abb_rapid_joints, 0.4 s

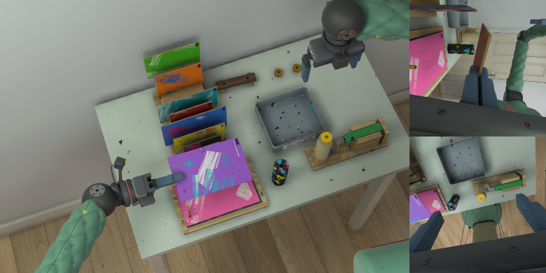R joints 101 40 -78 117 -74 103 -101, 634 -92 362, 0 0 -100, 0 -100 0, 110. L joints 80 85 -101 121 -7 50 -30, 564 314 150, 4 -99 -13, -21 -14 97, 2. Torso joints 614. Base. Camera -30 371 1708, 40 -9 -91, -30 -95 -4
T_ROB_R: MoveAbsJ [100.9,40.2,-78.2,116.6,-74.1,102.7,-101.0], vmax, fine, tool0;
T_ROB_R: g_MoveTo 110.0;
T_ROB_L: MoveAbsJ [79.5,85.0,-100.8,120.6,-6.9,49.6,-29.7], vmax, fine, tool0;
T_ROB_L: g_MoveTo 2.4;
Set_torso [614.4];
Set_base [0.0,0.0,0.0];

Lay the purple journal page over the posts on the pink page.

T_ROB_R: MoveAbsJ [100.8,40.2,-78.2,116.5,-74.2,102.7,-101.0], vmax, fine, tool0;
T_ROB_L: MoveAbsJ [76.2,84.8,-103.4,121.1,-15.0,46.6,-18.7], vmax, fine, tool0;
T_ROB_L: g_MoveTo 0.0;
